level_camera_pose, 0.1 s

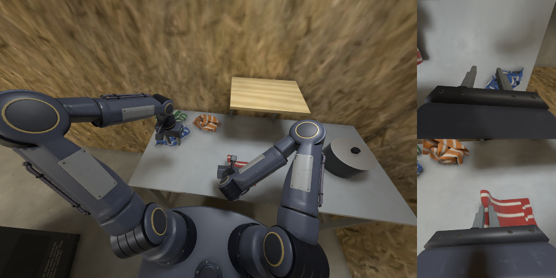R 110 656 341, 13 64 76, 99 -5 -13, 10. L -171 549 409, 0 100 0, -97 0 23, 45. Base. Head 8 52. Camera 730, 0 79 61, 100 0 0
R527664335513564576599495487010 L457637352500600500403500523045 B500500500 E500500

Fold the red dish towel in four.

R530659335512564576599497487005 E499500
